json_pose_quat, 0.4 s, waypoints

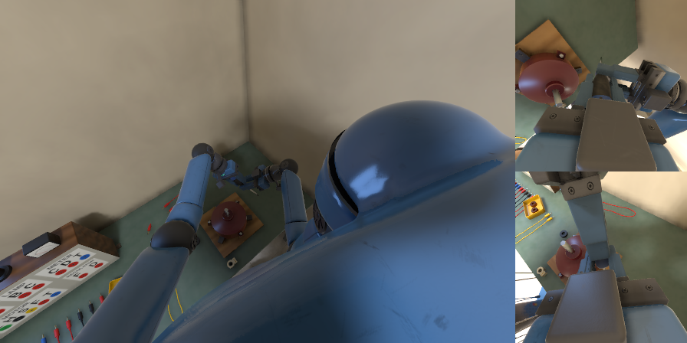R 467 -269 210, 52 63 -57, 77 -63 1, 27. L 476 -258 233, -32 -41 -85, -52 -67 52, 30. Base. Camera 86 -45 951, 44 -35 -83, -62 -78 0
{"right": {"position": [0.467, -0.269, 0.210], "rotation": [0.197, -0.800, -0.381, -0.420], "gripper": 0.027}, "left": {"position": [0.476, -0.258, 0.233], "rotation": [0.257, 0.911, -0.311, -0.090], "gripper": 0.030}, "base": [0.000, 0.000, 0.000]}

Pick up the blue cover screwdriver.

{"right": {"position": [0.467, -0.268, 0.210], "rotation": [0.201, -0.799, -0.384, -0.418], "gripper": 0.052}, "left": {"rotation": [0.257, 0.909, -0.316, -0.087], "gripper": 0.020}}
